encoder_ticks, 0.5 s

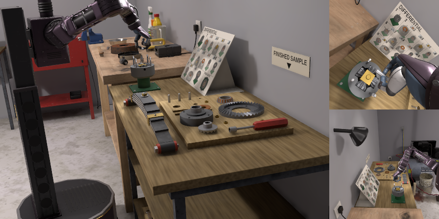R joints 126 49 -120 121 83 -72 82, 456 -157 198, -20 5 -98, 96 -18 -20, 0, tips 15 30 90, 15 47 91, 5 37 53, -8 36 47, -18 35 43. Torso joints 641. Base. Camera -207 -2004 514, 36 88 -31, 91 -40 -7
3478,2604,687,3427,2997,1231,2981,0,15,30,90,15,47,91,5,37,53,-8,36,47,-18,35,43,641,0,0,2048

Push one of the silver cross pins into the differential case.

3461,2589,690,3435,2984,1240,3002,0,15,36,87,17,42,88,5,37,53,-8,36,47,-18,35,43,641,0,0,2048
